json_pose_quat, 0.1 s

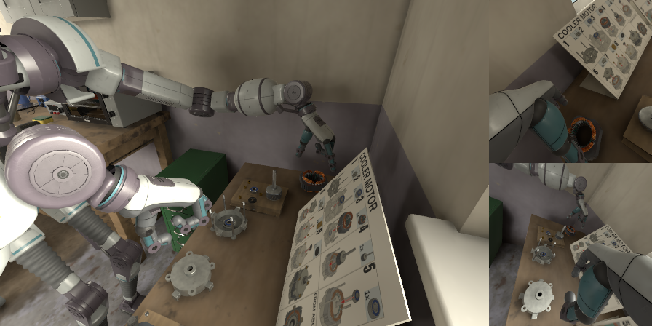R 592 -107 195, 0 0 -100, 58 82 0, 21, tips 24 29 134, 25 87 136, 8 54 93. L 842 384 122, -1 0 -100, -85 52 1, 86, tips 22 14 152, 21 -130 152, 9 -54 92. Base. Camera 811 -359 535, -27 82 -51, 96 28 -4
{"right": {"position": [0.592, -0.107, 0.195], "rotation": [0.002, 0.303, 0.953, 0.002], "gripper": 0.021, "thumb": [0.024, 0.029, 0.134], "index": [0.025, 0.087, 0.136], "middle": [0.008, 0.054, 0.093]}, "left": {"position": [0.842, 0.384, 0.122], "rotation": [0.005, 0.490, -0.872, -0.005], "gripper": 0.086, "thumb": [0.022, 0.014, 0.152], "index": [0.021, -0.130, 0.152], "middle": [0.009, -0.054, 0.092]}, "base": [0.000, 0.000, 0.000]}

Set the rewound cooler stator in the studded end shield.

{"right": {"position": [0.592, -0.107, 0.196], "thumb": [0.024, 0.029, 0.133], "index": [0.025, 0.087, 0.135]}, "left": {"position": [0.843, 0.386, 0.097], "rotation": [0.001, 0.490, -0.871, -0.005], "thumb": [0.022, 0.013, 0.152], "index": [0.021, -0.129, 0.153]}}
